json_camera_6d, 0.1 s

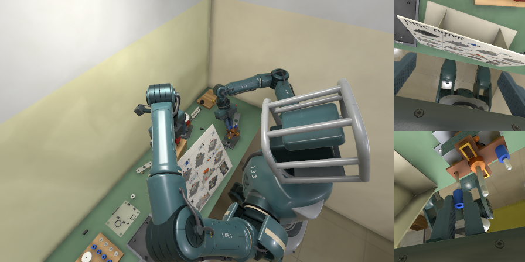R 178 -21 1016, 30 84 44, 81 -47 34, 12. L -84 41 629, 1 60 80, 55 -67 49, 110. Base. Camera 958, -1 -60 -80
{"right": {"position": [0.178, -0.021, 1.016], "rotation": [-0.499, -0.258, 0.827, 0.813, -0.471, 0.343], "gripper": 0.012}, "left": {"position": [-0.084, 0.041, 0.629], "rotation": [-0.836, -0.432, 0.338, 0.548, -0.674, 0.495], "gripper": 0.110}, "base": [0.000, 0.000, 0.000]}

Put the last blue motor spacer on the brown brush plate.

{"right": {"position": [0.179, -0.019, 1.015], "rotation": [-0.497, -0.259, 0.828, 0.814, -0.470, 0.342], "gripper": 0.000}, "left": {"position": [-0.084, 0.041, 0.629], "rotation": [-0.836, -0.432, 0.338, 0.548, -0.674, 0.495], "gripper": 0.110}, "base": [0.000, 0.000, 0.000]}
